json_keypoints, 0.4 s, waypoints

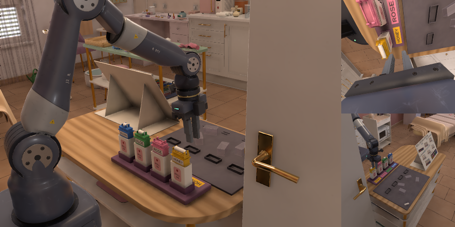R 477 -153 184, 0 -9 -100, 100 0 0, 23. Base. Camera -258 -742 647, 68 63 -38, 66 -75 -5
{"arm": {"points": [476.1, -142.0, 303.8, 455.1, -152.6, 184.2, 497.9, -152.6, 184.3]}, "base": [0.0, 0.0, 0.000]}

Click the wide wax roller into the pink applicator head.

{"arm": {"points": [604.5, -153.5, 247.2, 583.4, -206.9, 135.4, 654.0, -183.5, 135.7]}, "base": [0.0, 0.1, 0.000]}
